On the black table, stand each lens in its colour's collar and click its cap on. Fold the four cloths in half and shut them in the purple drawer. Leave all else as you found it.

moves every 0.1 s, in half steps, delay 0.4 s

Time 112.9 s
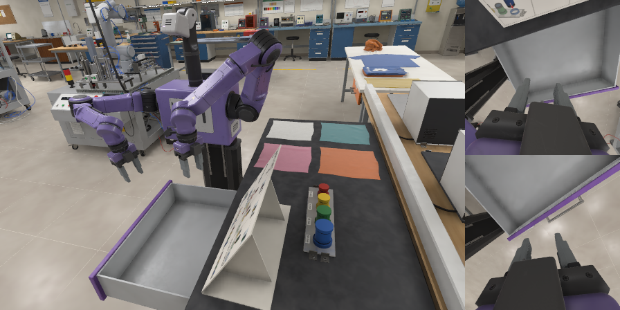C530 R394647468512599505437512423050e331592527 L456635449500600500434500425050e524538476

R531466506491466511500 L479510509500462500500
R523476505495474509500 L485508506500472500500
R514486502
L496502501
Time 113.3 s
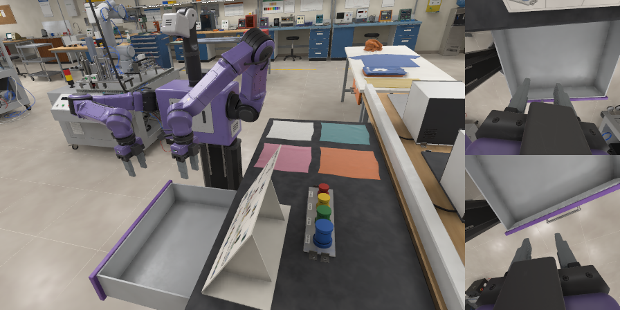C530 R399642469505600502452504412050e333588524 L453637450500600500451500413050e518537477

hold
hold
hold
B496500500
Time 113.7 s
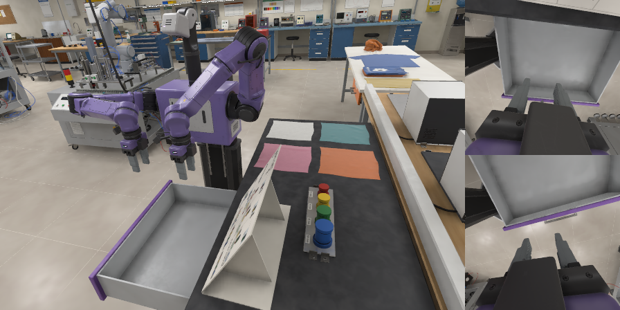C530 R402638470500600500464500407050e335586520 L450638451500600500464501407050e513535479

B483500500
B467500499
B455500499
B452500499
B458500499
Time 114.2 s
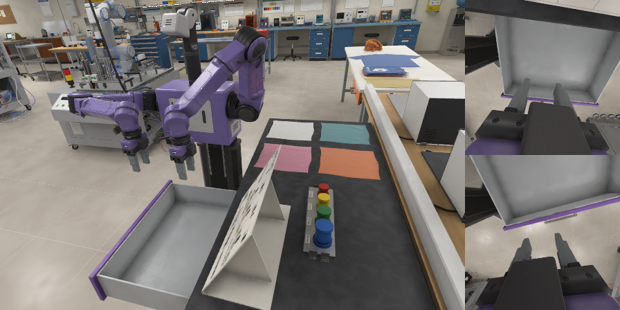C530 R403638470500600500465500406050e336586520 L450638451500600501465501406050e513535480

B472500499
L497504490500500500500 B489500501
B500500505
B502500512
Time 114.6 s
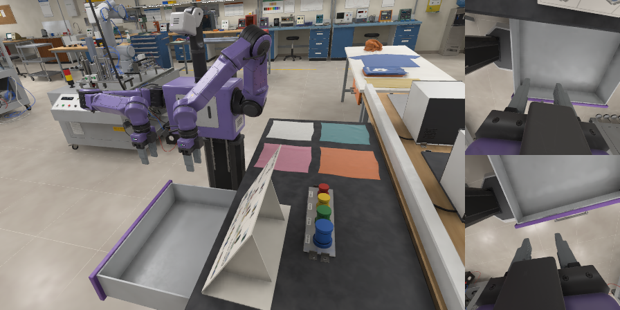C530 R409638485500600500465500406050e341586535 L456638467500600500465500406050e519535495

B501500519
B500500526
B500500533
B500500539
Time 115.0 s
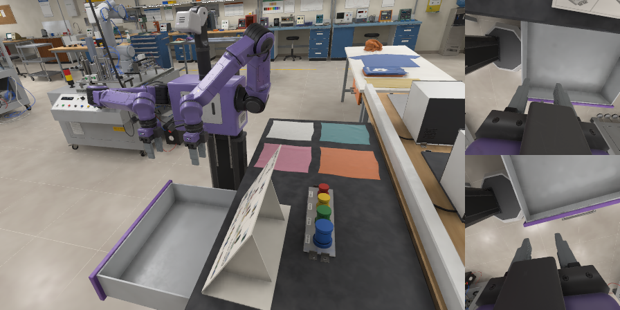C530 R411638492500600500465500406050e344586542 L459638473500600500465500406050e522535502

L501502496 B500500545
R502500498 B500500551
B500500557
B500500562
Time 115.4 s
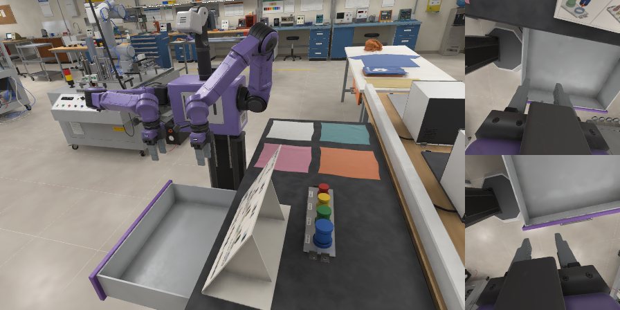C530 R417638488500600500471500404050e346586533 L466638473500600500471500404050e526535505

B500500567
B500500572
B500500576
R502500500 B500500579
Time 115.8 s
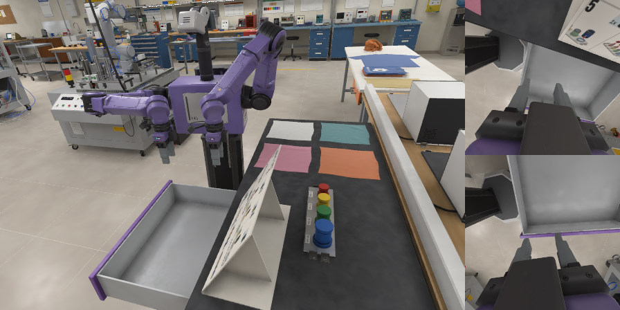C530 R429638481500600500485500401050e353586516 L480638473500600500485500401050e535535514

B500500582
B500500585
L500500502 B500500587
B500500588
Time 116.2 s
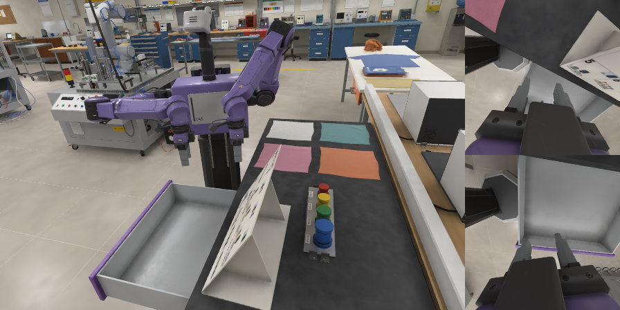C530 R449638475500600500505500400050e367586494 L500638477500600500505500400050e546535529

B500500589
B500500590
B500500590
B500500590
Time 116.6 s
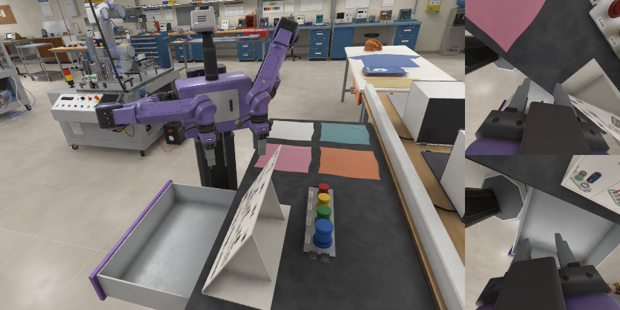C530 R473638473500600500529500404050e389586472 L522638487500600500529500404050e554535548

B500500588
B500500586
B500500583
B500500581
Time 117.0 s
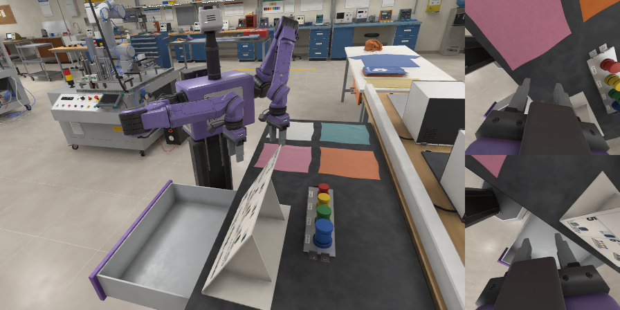C530 R498638477500600500552500415050e417586455 L542638504500600500552500415050e558535571

B500500577
B500500573
B500500569
B500500565
